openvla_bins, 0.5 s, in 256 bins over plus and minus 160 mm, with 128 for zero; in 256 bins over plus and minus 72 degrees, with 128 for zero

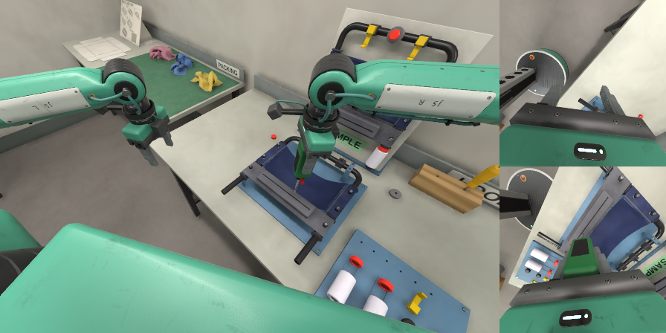R 141 -12 484, 1 63 77, -3 -77 63, 42. L -258 -43 552, 0 63 78, 27 -75 61, 72. Base. Head 15 51. Camera 1451, 0 -63 -78

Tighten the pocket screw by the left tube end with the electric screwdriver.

63 76 167 128 129 129 74 128 128 128 128 128 128 167 128 128 128 128 128
